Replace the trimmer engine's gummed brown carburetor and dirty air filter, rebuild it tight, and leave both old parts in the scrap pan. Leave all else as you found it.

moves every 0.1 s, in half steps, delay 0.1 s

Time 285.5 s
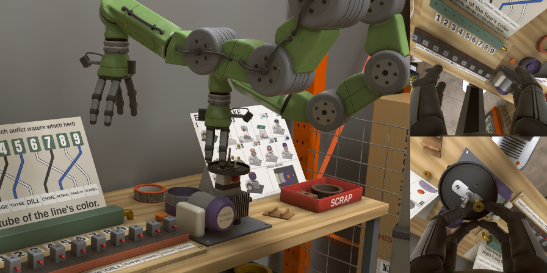C513 R514612694500600500489500401019t518483646i518518647m482508644r482492644e581569660 L450578655500600500531500595126t518574647i518426647m482426647r482574647e508532605

R504500482500406500500t500497500m500503500r500498500
R506500479500378500500t500496500m500502500
R509498482500374500500t500498500m500505501r500495501
R512498485500374500500t500501500m500507502r500492502
R516498486500374500500i500496500m500503503r500498503
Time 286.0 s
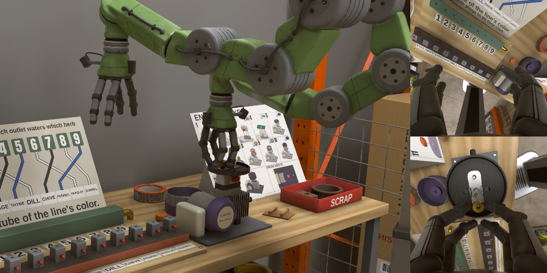C513 R515612691500600500568500427023t518480646i518519647m482512644r482489645e583567659 L450578655500600500531500595126t518574647i518426647m482426647r482574647e507532605

R519498490500374500500t500504501i500494500m500500502r500500502
R519498494499384502500t500504501
R514498497499424502500t500504500i500499499m500498500
R505500498500478500500t500503499i500494498m500496499r500505499
R494500500502544501500t500508496i500487495m500489496r500512495e490502503
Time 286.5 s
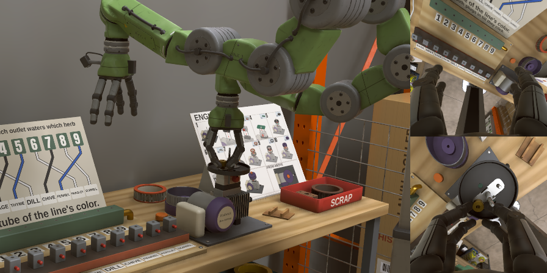C513 R519612689500600500600500506017t519484647i518516647m482512646r482488647e588563657 L450578655500600500531500595126t518574647i518426647m482426647r482574647e507532605

R487500502500594500500t500513494i500480491m500483492r500518491
R483498505500620500500t500513494i500479491m500484492r500516492
R484498509500626500500t500514495i500478491
R487498512500626500500r500513494
R491498514500626500500t500510496i500484494m500490496r500510496
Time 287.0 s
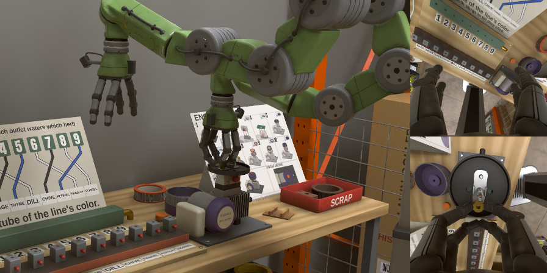C513 R515612691500600500561500421014t518485646i518515647m482506644r482495644e583566659 L450578655500600500531500595126t518574647i518426647m482426647r482574647e507532605

R496498516500626500500t500503499i500494498m500497499r500503499
R498498516500618500500t500499500i500501500m500501500r500499500
R500498511501576498500
R502498501501524498500t500498499i500502499m500502499r500498499
R503500491500456500500t500497499i500502499r500498499
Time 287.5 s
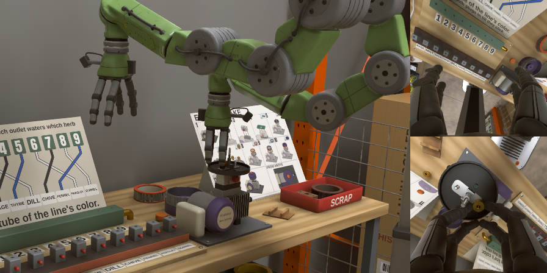C513 R514612694500600500488500401018t518484647i518517647m482508644r482493644e581569660 L450578655500600500531500595126t518574647i518426647m482426647r482574647e507532605

R504500482500404500500t500496500i500503500m500503500r500497500
R508498479500378500500i500502500
R509498480499374502500t500499500m500507501r500492501
R514498484499376502500t500501500m500507502r500491502
R517498487500376500500t500502500i500497500m500502502r500498502
